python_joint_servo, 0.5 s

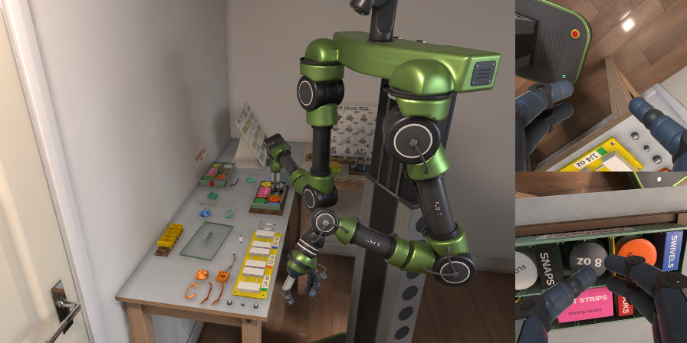R joints 82 -11 122 -21 -84 -146, 95 -555 72, 3 10 -99, 49 86 10, 7, tips 0 -13 146, 12 12 146, -12 11 146. L joints -33 -30 139 -29 -81 -135, 302 140 97, 0 0 -100, 97 25 0, 52, tips 0 35 145, 12 -34 147, -12 -34 147. Torso joints 697. Base. Camera 701 914 893, -30 -86 -42, -94 33 -1
right.servo_j([1.430, -0.194, 2.133, -0.364, -1.462, -2.540])
right.gripper.move(0.007)
right.move_thumb(0.000, -0.013, 0.146)
right.move_index(0.012, 0.012, 0.146)
right.move_middle(-0.012, 0.011, 0.146)
left.servo_j([-0.571, -0.520, 2.424, -0.499, -1.407, -2.361])
left.gripper.move(0.052)
left.move_thumb(0.000, 0.035, 0.145)
left.move_index(0.012, -0.034, 0.147)
left.move_middle(-0.012, -0.034, 0.147)
torso.move(0.697)
base.move(0.000, 0.000, 0.000)

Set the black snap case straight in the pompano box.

right.servo_j([1.576, -0.013, 1.948, -0.367, -1.267, -2.634])
right.gripper.move(0.008)
right.move_middle(-0.012, 0.012, 0.146)
left.servo_j([-0.570, -0.521, 2.424, -0.498, -1.406, -2.362])
left.gripper.move(0.053)
left.move_thumb(0.000, 0.036, 0.145)
